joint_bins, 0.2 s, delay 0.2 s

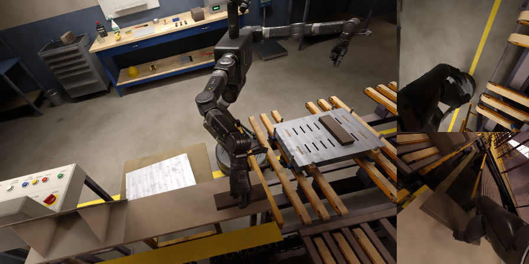R joints 84 89 -77 50 62 -63 15, 288 -867 316, -22 -15 -97, 58 -82 -1, 53, tips 16 12 125, 24 80 125, 6 80 125, -10 42 56, -22 42 51. L joints 84 24 -66 47 77 -107 112, 595 210 304, -8 -65 -75, 9 -76 65, 28, tips 15 -25 124, 24 -68 125, 6 -69 125, -10 -40 66, -22 -39 59. Torso joints 377. Base. Camera 422 -1204 1065, -42 57 -70, 89 42 -18

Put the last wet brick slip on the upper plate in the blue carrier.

127 131 128 136 129 127 130 100 128 128 128 128 128 128 128 128 128 128 128 128 128 128 128 128 128 128 128 128 128 128 74 128 128 128 128 128 128 128 128 128 128 128 128 128 128 128 128 128 128 128
